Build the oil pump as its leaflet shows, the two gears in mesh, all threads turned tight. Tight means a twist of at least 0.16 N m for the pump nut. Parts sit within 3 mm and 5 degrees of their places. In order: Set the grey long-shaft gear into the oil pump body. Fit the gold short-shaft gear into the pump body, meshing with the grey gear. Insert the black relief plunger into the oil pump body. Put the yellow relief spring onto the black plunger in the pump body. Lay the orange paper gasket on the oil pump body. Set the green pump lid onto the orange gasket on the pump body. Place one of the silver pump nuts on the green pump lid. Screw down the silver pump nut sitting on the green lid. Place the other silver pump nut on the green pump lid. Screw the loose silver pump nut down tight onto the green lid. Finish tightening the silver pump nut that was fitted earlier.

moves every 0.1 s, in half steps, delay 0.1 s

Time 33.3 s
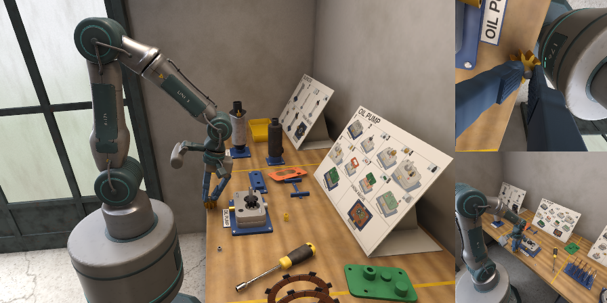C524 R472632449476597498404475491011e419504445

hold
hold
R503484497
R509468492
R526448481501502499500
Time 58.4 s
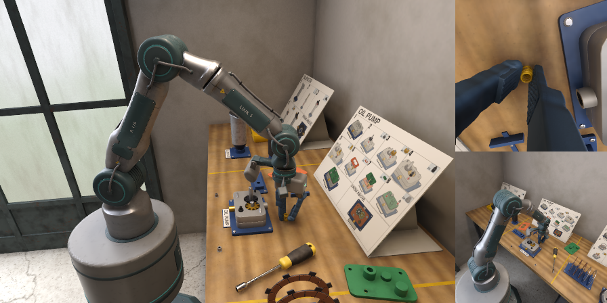C524 R532640429500600500414500550013e457517438

hold
R499498501500500500496
R499498501500500500504
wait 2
R496482501
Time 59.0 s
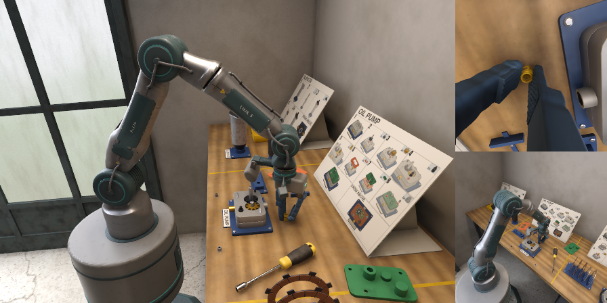C524 R532640429500600500414500550013e457517438

R490464501
R475442499
R456430497
R431424494
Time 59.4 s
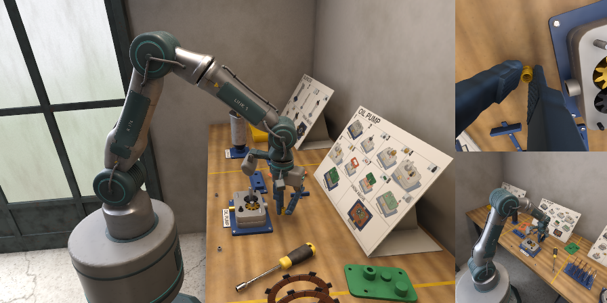C524 R529633429500600500414500550013e453514439

R414430493
R403450493500500503500
R404470494
R415490495
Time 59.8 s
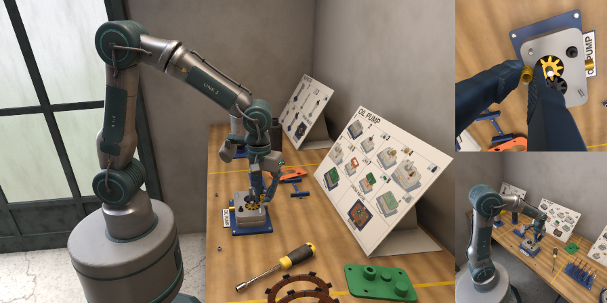C524 R510620428500600500414500550013e430506441

R431500497
R450508500
R467510500499500501500
R482506501
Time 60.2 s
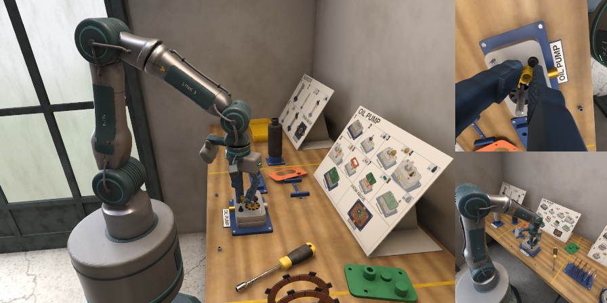C524 R499621427499600500414500550013e421505442

R493502501
hold
hold
hold
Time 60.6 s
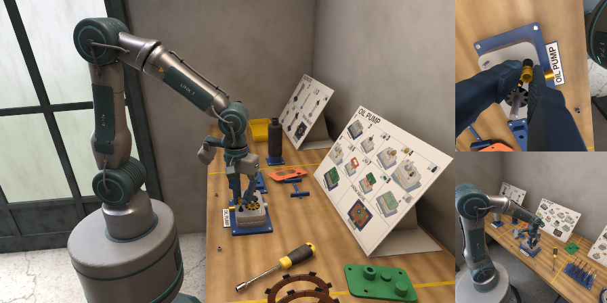C524 R498622428499600500414499550013e421505442

R497500500
R497504500501500499500
R497508500
R497510500
R497510500
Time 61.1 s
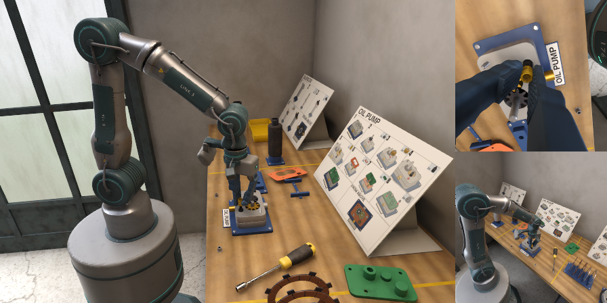C524 R498623427500600500414499550013e422505441

R499508499
R497504500
R499504501
R499504501
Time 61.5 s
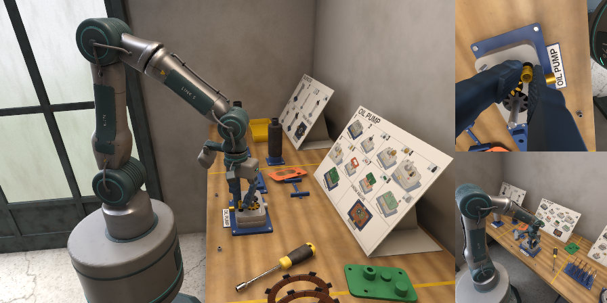C524 R498625427500600500414499550013e423505441

R499504501
R497502500
R497502500
R499502501
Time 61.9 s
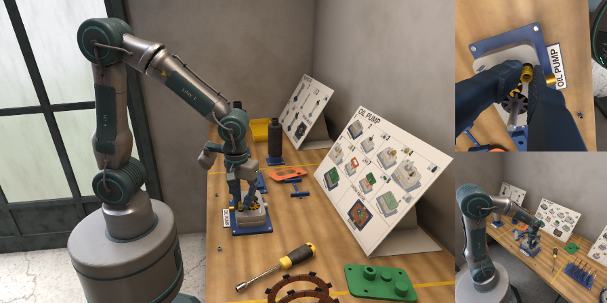C524 R498626427500600500414499550013e423505441

hold
R499498501
hold
hold
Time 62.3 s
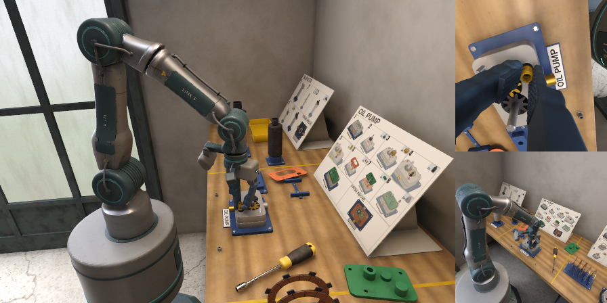C524 R498626428499600500414499550013e423505441

R499498499
hold
hold
R499498501500500500510
R499498501500500500509
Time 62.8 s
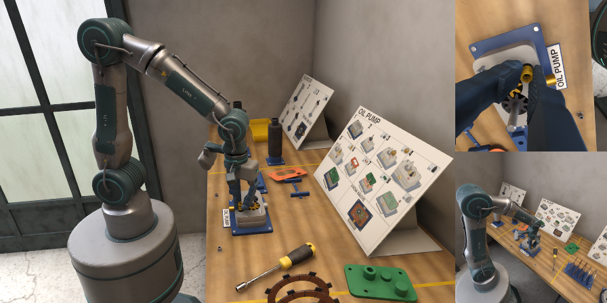C524 R498626427500600500414499550013e424505441

hold
hold
R497496500
R496494501
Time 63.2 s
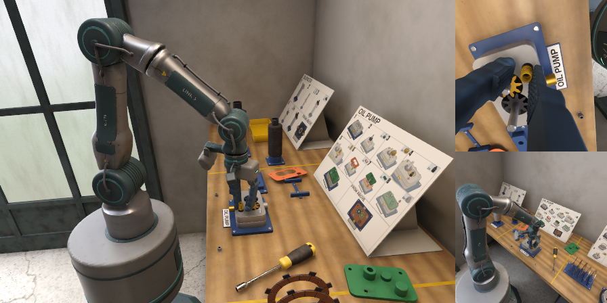C524 R498626427499600500414499550022e424505441

R496492501
hold
hold
hold
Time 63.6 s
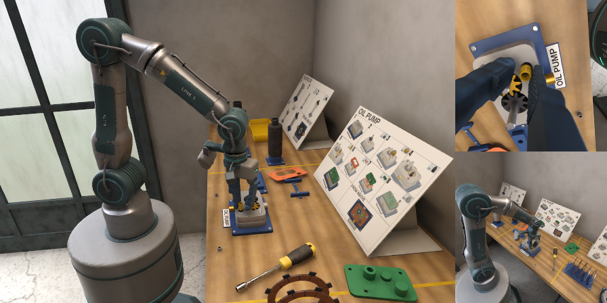C524 R498625428500600500414499550022e423505441

R497478500
R498456504500500500531
R507444516
R519448534
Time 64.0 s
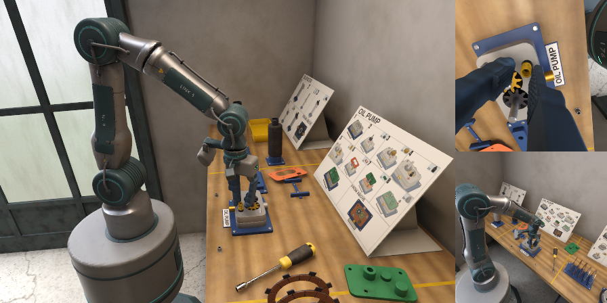C524 R498620428499600500414499551027e419504442

R542462562499498501500
R558476585499496501500
R571494601497492503500
R572504605497490503500
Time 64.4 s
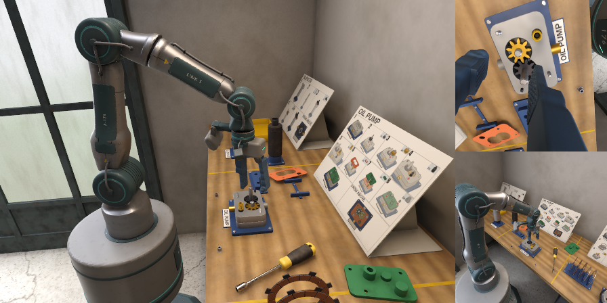C524 R508614441499600499413499549053e426505444

R573514607497488503500
R576518607497486503500
R576524604496484504500
R579526601496484504500
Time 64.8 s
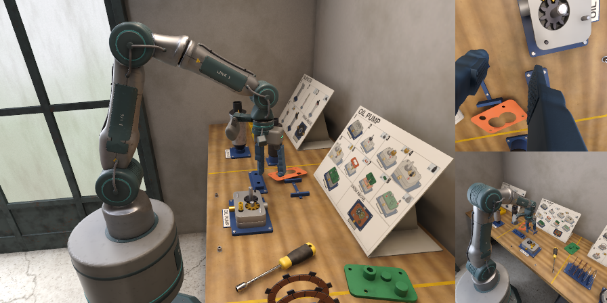C524 R523616462496600495409498541053e444511452

R578530600496486501500
R579532598496488501500
R575536594496488501500
R571538587499490501500
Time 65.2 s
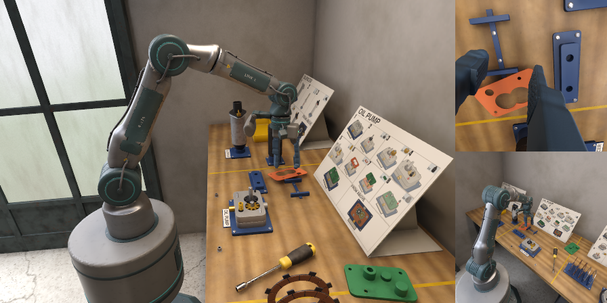C524 R540623482494599490405497533053e463522463

R560536572500494500500
R549532558
R536526541
R523520528
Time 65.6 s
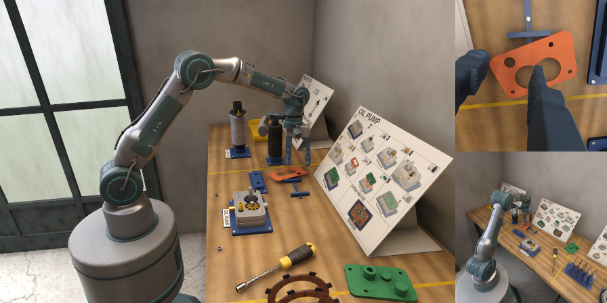C524 R551630496493599488404497529053e474533471

R510512513
hold
hold
hold
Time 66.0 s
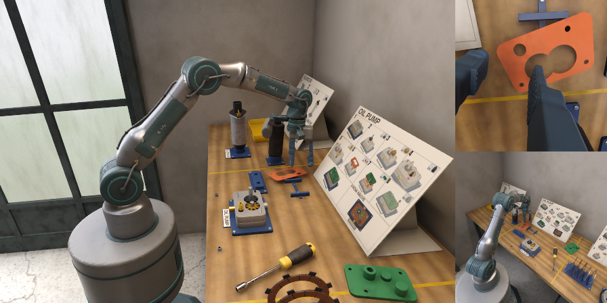C524 R554633499494599489404497529053e475534472

hold
hold
R499498496
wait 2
R500496497
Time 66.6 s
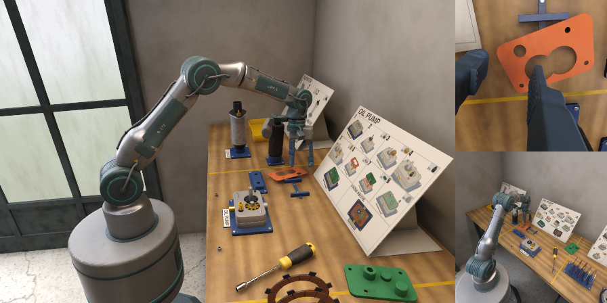C524 R554633499494599489404497529053e475534472

hold
hold
hold
R497514497497504497500
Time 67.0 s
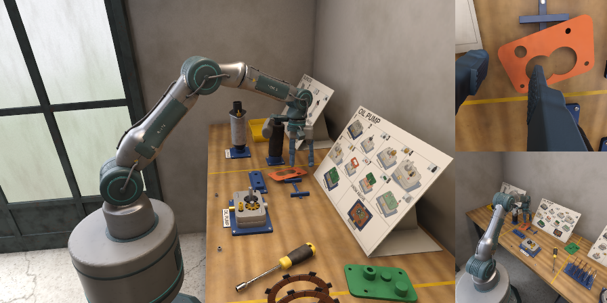C524 R554632499494599489404497529053e475534472

R497530494496506496500
R497538491496506498500
R499532493499504499497
R499518493
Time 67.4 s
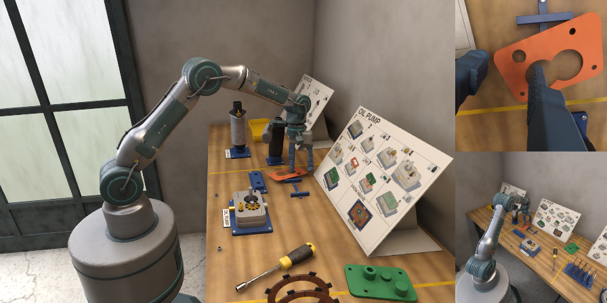C524 R554638498495599487405500532053e476535473

R502504496500500500500
hold
hold
hold
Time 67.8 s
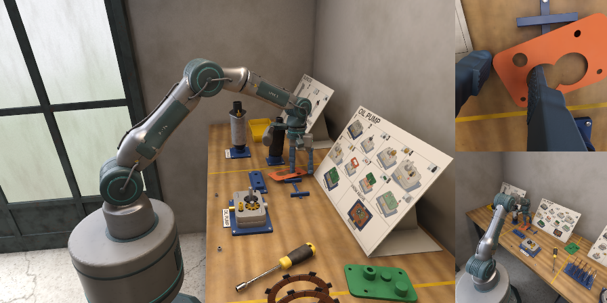C524 R554640497495599487405500532050e477536473

R499498499500500500493
hold
hold
hold
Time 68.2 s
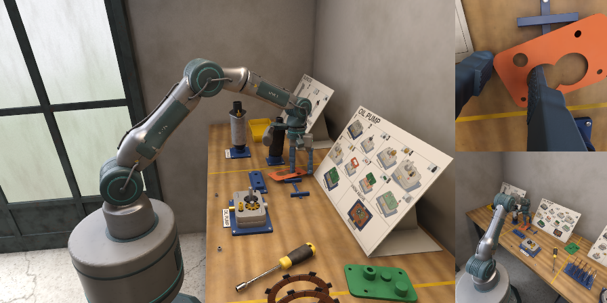C524 R554640497495599487405499532048e477536473

R499498499500500500494
hold
hold
R497482494
R495466486500504500500
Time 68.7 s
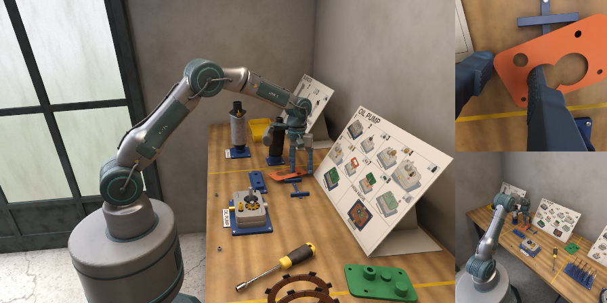C524 R554639497495599487405499532048e476536473

R488456467503526500500
R483458450506552500500
R483466439508570500500
R485476440510576502500
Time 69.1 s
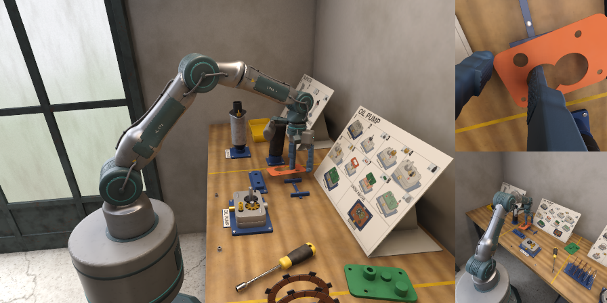C524 R552632488492599492419498559048e473530466

R489484445508580500500
R493490449507580499500
R494492447507578496500
R497496448507578496500
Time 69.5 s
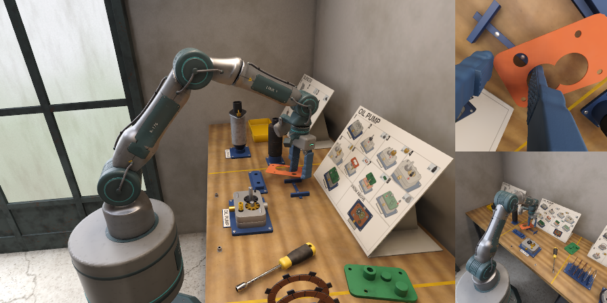C524 R550630478492600502463495593048e470526458

R499500446506578495500
R502508446504576493500
R504514449504568493500
R507520455503560494500
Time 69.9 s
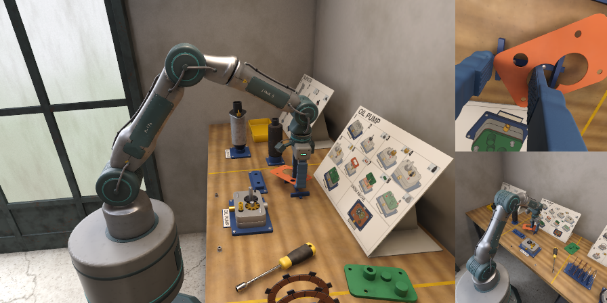C524 R550632467499600509514491599048e467523451

R508522465502544496500
R505522476500530497500
R502512487
R500502497499504499500
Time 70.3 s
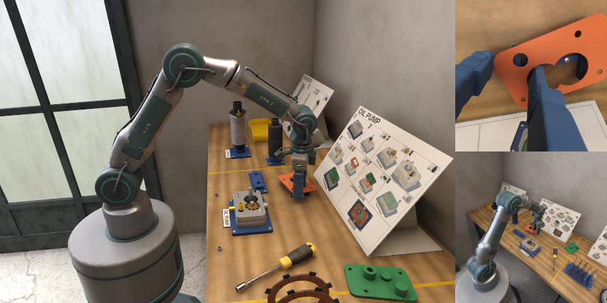C524 R552636462503599510537490593048e467523449

hold
hold
R497498500
hold
R499502499500502500500
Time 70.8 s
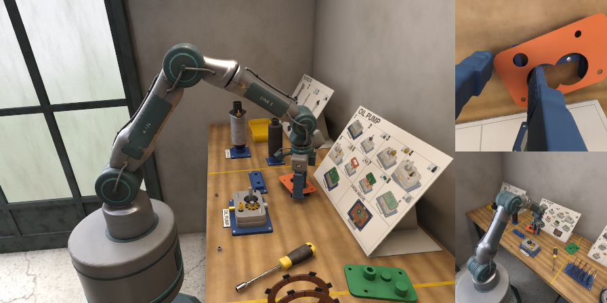C524 R552636462504600509537490593048e467523449

R499504499
R500504500
R499502501
R499504501
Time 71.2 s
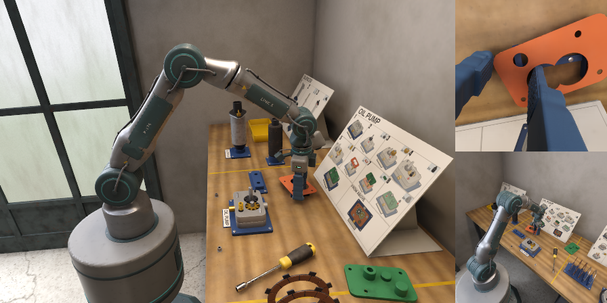C524 R552637462504600509538490592048e468524449

R497504500
R497504500
R497502500
hold
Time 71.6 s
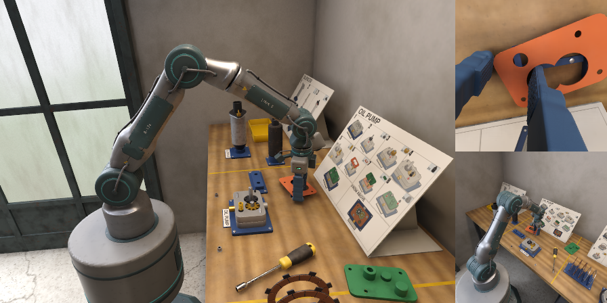C524 R552638462504600509537490592048e468524449

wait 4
R497500503
hold
hold
R497498500
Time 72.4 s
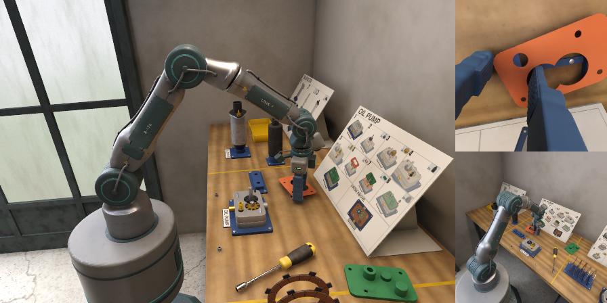C524 R552638462503600509537490592047e469524449

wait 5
R499498501500500500510
R499498501501500499506
hold
hold
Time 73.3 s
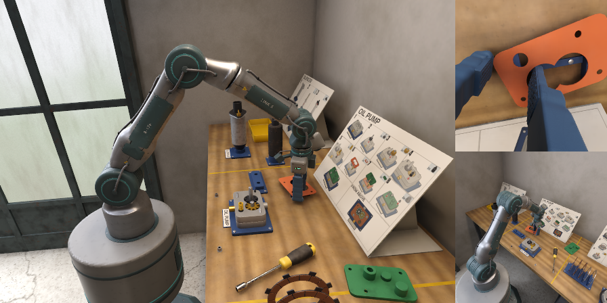C524 R552638462504599509537490592058e468524449

R500496500500500500500
R500496503
R501496504
R498496504
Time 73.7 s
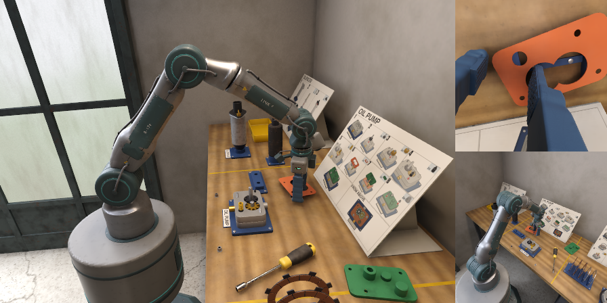C524 R552638463504599509537490592054e468524450

hold
hold
hold
R499480501500506500536
R501464504501514499500
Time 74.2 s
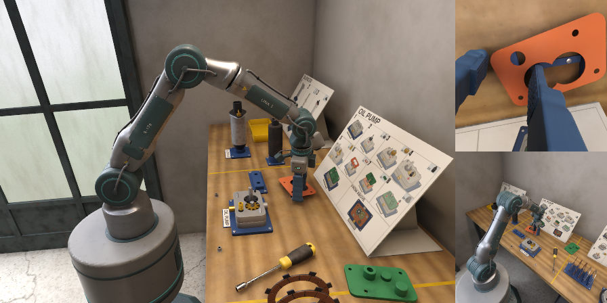C524 R552638463504599509538490592054e468524450

R505454514503538497500
R509460527506562497500
R513470537506578497500
R517482542504582496500
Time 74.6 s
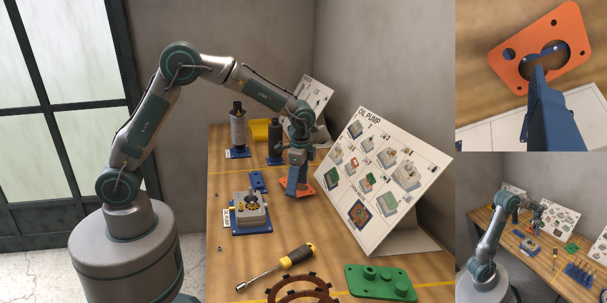C524 R554630466508599510564487576090e464521451

R517492539503576494500
R516502534503566494500
R513508526502550496500
R511510520502534496500
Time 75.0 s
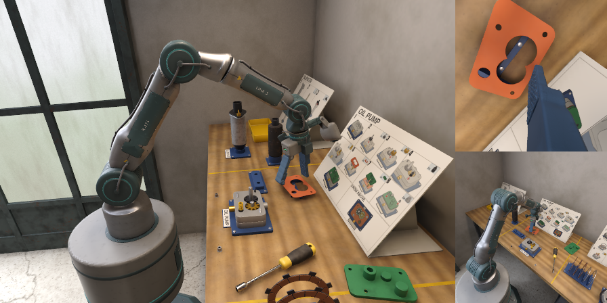C524 R557629473515599506591484539090e464521454

R505506511500516497500
hold
R499498501500500500500
R499498499
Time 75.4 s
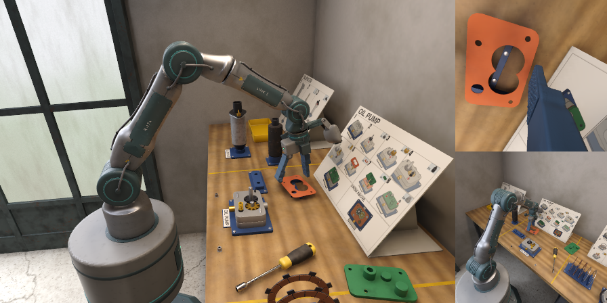C524 R559631476517598504595482524090e465522456

hold
hold
R500512503
R501528507
R501538507
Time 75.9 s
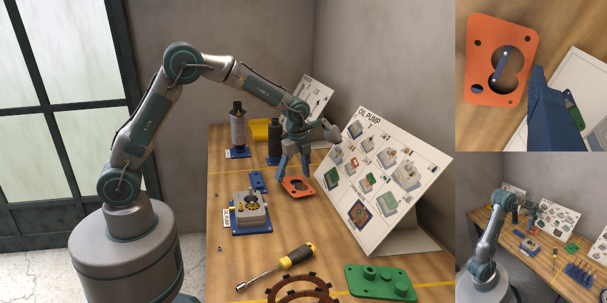C524 R559633476517598504595482524090e467523457

R503530506
R500518503
hold
hold
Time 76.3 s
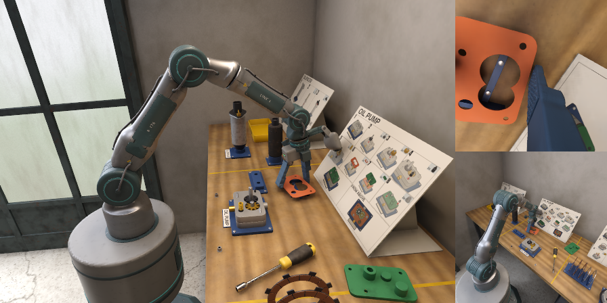C524 R560639477517598504595483525090e469525458

hold
R499496499500500500492
hold
hold
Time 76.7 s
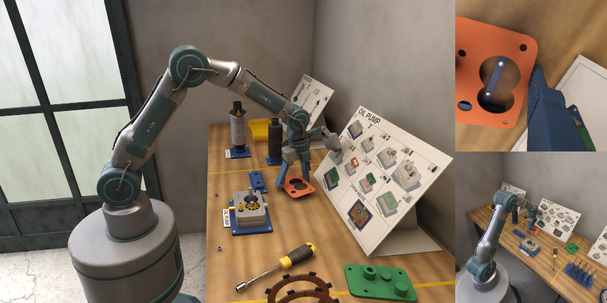C524 R559639477517598504595483525089e469525458

hold
hold
hold
R497498500500500500508
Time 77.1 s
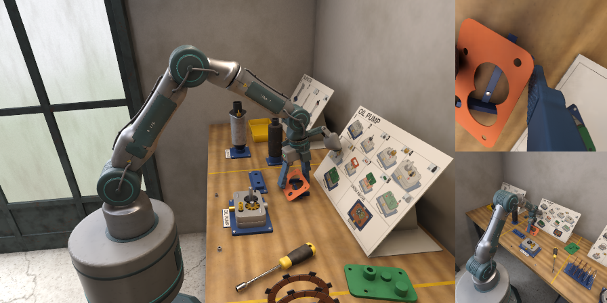C524 R559639477517598504595483525082e469525458

hold
hold
hold
R499488499
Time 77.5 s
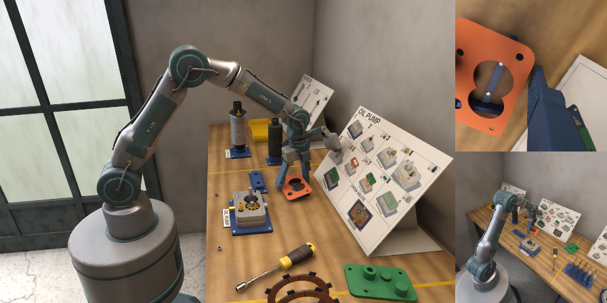C524 R559639477517599504595483525090e469525458

R496474498
R493462498
R493460498
R496470498
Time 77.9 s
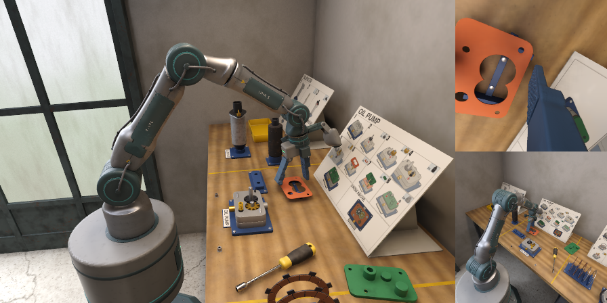C524 R559634477517598504595483525090e467524457

R497484500
hold
hold
hold
R496498484500508500500
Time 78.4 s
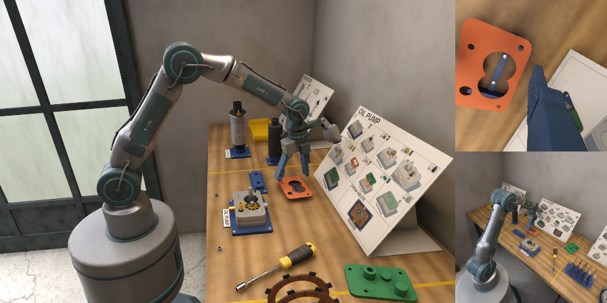C524 R559631477517598504595483525090e465522457

R492498469500514500500
R491498464500516500500
R492496471499514499500
R495496483
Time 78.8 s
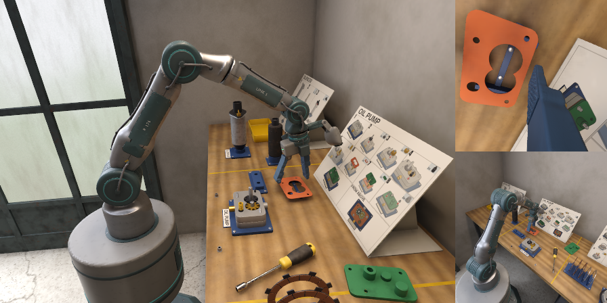C524 R557631472517598502597483516090e464521455

hold
R499498499500500500500
hold
hold
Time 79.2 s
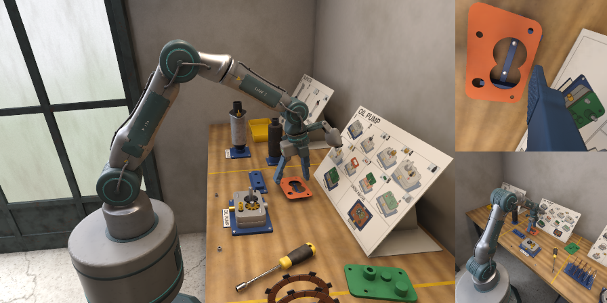C524 R557631470518598502597482514090e464521454

R500514500
R503528500
R506536500
R506530500
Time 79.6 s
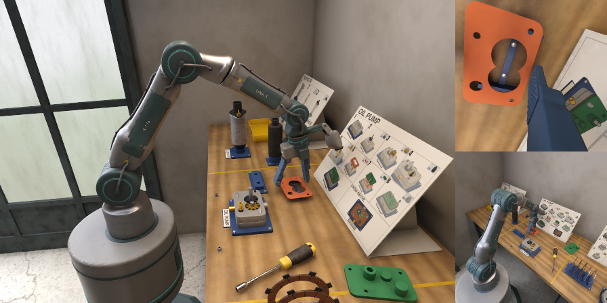C524 R558635470518598502597482514090e466523455

R500518500
hold
hold
hold
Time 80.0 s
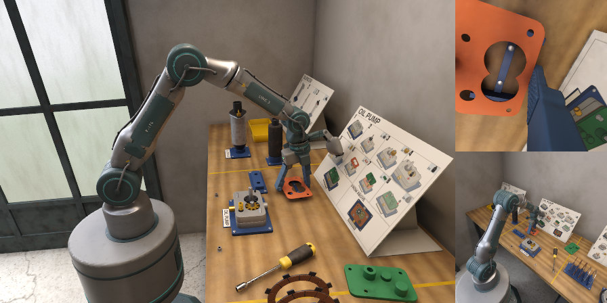C524 R558639470518598502597482514090e467524455

R499498499500500500492
hold
hold
hold
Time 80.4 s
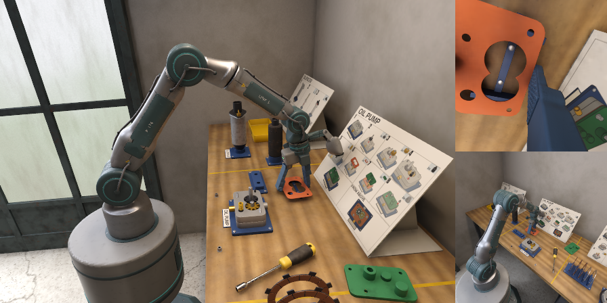C524 R558639470517598502597482514086e467524455

hold
R499498501500500500494
hold
hold
hold
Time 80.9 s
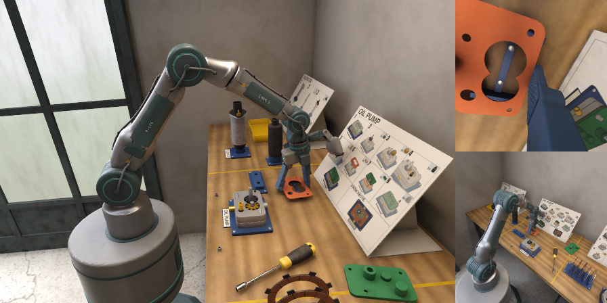C524 R558639471517598502597483514086e468524455

R494486497
R489474491
R474456478501502499500
R456446465
R435434449500504500500
